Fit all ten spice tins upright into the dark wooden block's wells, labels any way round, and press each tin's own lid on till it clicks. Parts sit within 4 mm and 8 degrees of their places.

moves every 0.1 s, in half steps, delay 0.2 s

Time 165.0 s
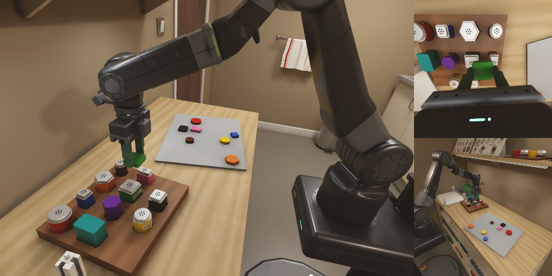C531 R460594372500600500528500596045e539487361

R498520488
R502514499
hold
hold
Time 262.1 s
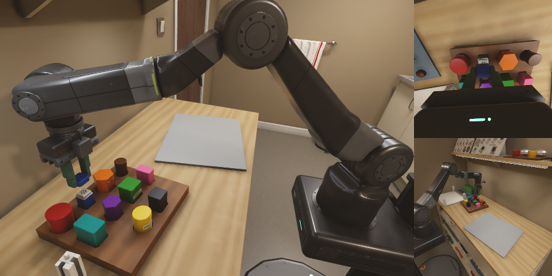C531 R432598357500600500535500594031e519508352

R504516501
R504534501
R503540501
R503536501
R503528501
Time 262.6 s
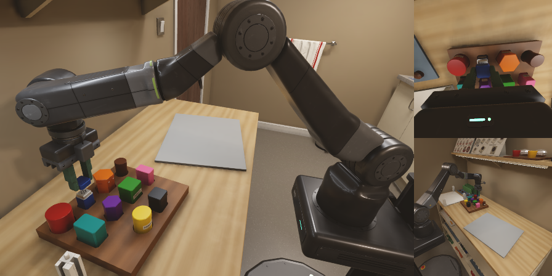C531 R432602357500600500535500594031e519509352

R503520501
R503510501
hold
hold
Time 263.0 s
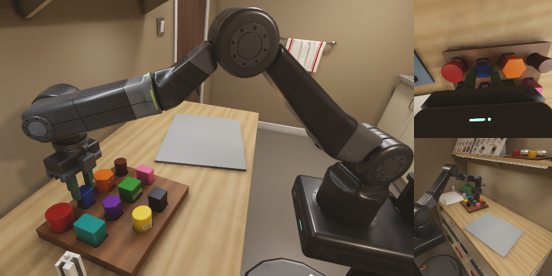C531 R432608357500600500535500594031e517512352

R503502501500500500511
hold
hold
hold
hold
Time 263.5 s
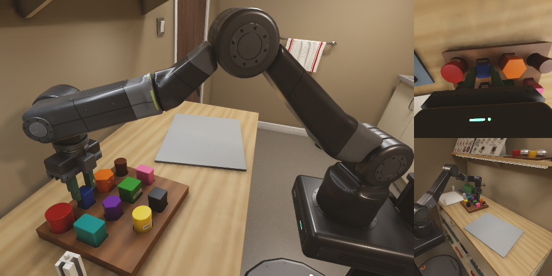C531 R432609357500600500535500594042e517512352

hold
R503492501
R503482501
R503474501
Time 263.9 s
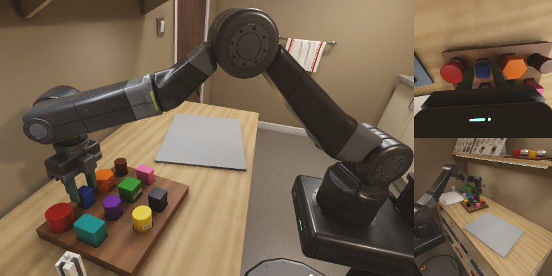C531 R432609357500600500535500594042e517512352

R503476501
R503484501
hold
hold
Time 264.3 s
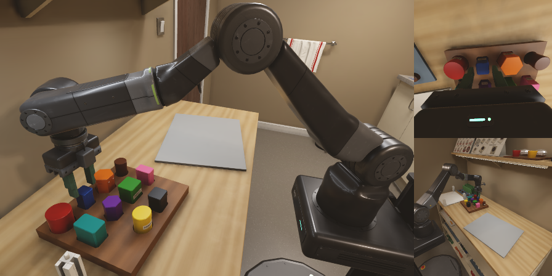C531 R432604357500600500535500594042e518510352

R502498499500500500471
hold
hold
hold
hold
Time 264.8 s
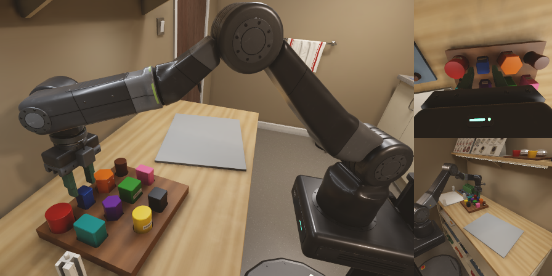C531 R432604357500600500535500594042e518510352

hold
R503500501
R503506501
R503514501
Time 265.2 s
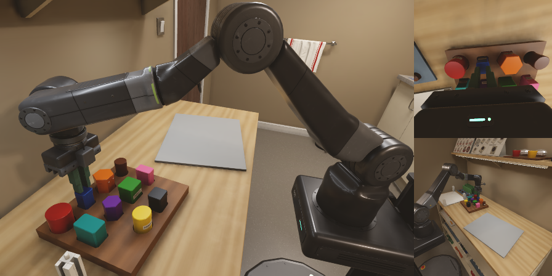C531 R432604357500600500535500594013e518510352

R501518502
R503520501
R503526501
R503530501499500498500
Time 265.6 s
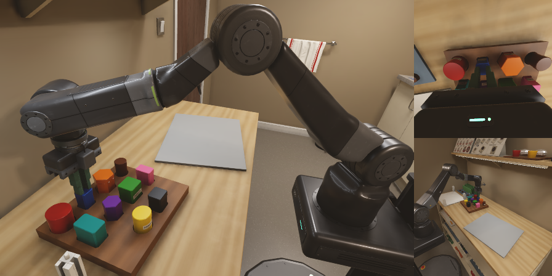C531 R432606357499600500535500594013e518511352

R503532501
hold
hold
R503510501
R504484501
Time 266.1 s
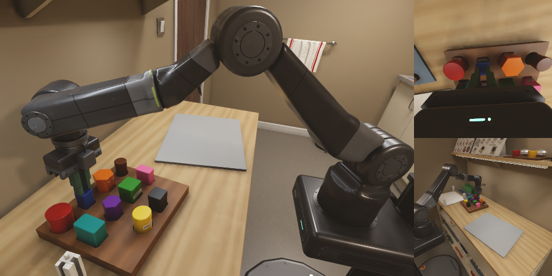C531 R432606357499600500535500594013e517512352

R512444492
R523406480501500502540
R540404462501500502540
R553420449500500500540
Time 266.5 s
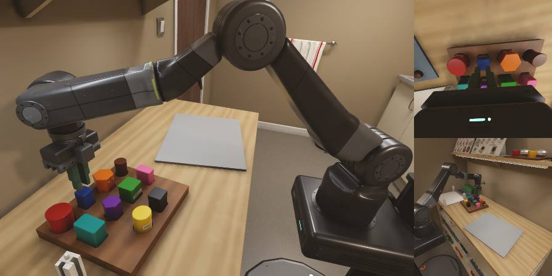C531 R433598355500600500535500594013e519509352

R557442442499500498540
R554460445499500498540
R542474459500500500540
R529484474500500500540
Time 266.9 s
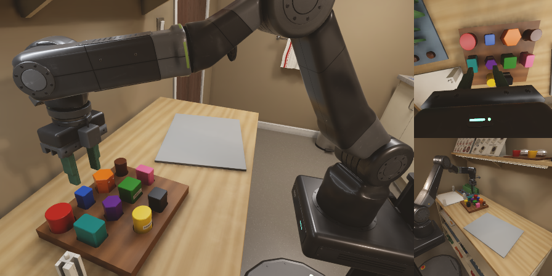C531 R444583344500600500535500594053e531495348

R515492489500500500540
R505496496500500500540
R503500501500500500530
hold
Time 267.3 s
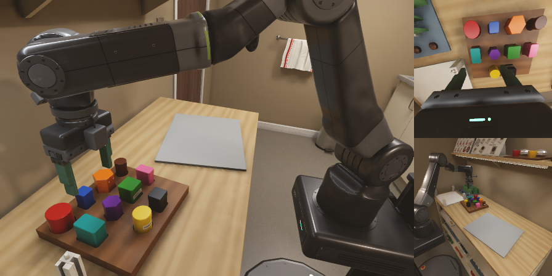C531 R449580339500600501535500594091e537491345

hold
hold
hold
hold
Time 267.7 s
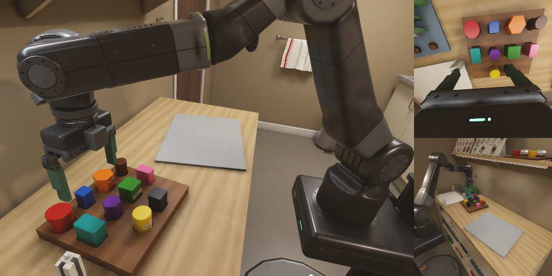C531 R449580339500600501535500594110e537491345

hold
hold
hold
hold
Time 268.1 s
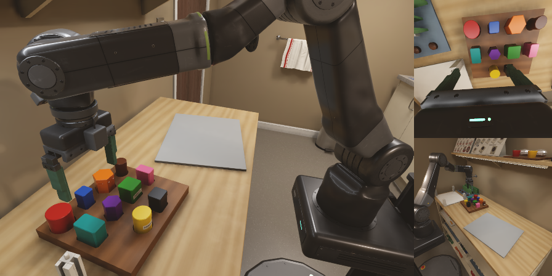C531 R449580339500600501535500594110e537491345

hold
hold
hold
hold
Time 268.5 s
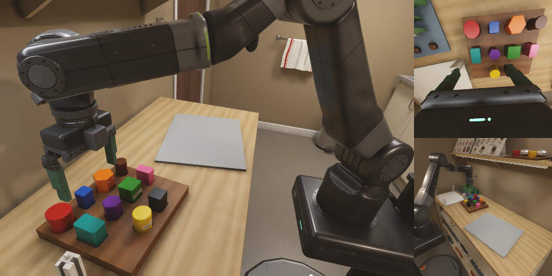C531 R449580339500600501535500594110e537491345

done
